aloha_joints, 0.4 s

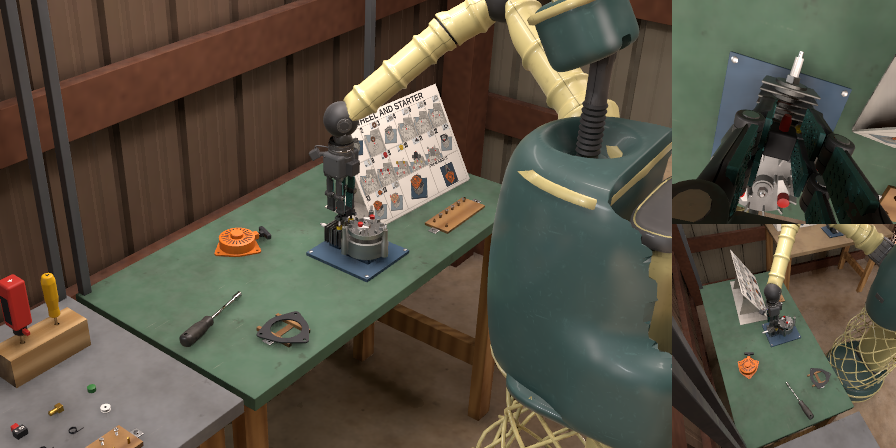R joints 125 29 34 103 -62 -51 50, 748 -187 133, 0 0 -100, -3 -100 0, 25. Torso joints 706. Base. Camera -509 1472 1279, 53 -69 -50, -79 -61 0
[2.174, 0.502, 0.591, 1.796, -1.075, -0.892, 0.876, 0.23, 0.706, 0.000, 0.000, 0.000]

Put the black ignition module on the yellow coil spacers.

[2.168, 0.499, 0.588, 1.795, -1.078, -0.884, 0.877, 0.00, 0.706, 0.000, 0.000, 0.000]
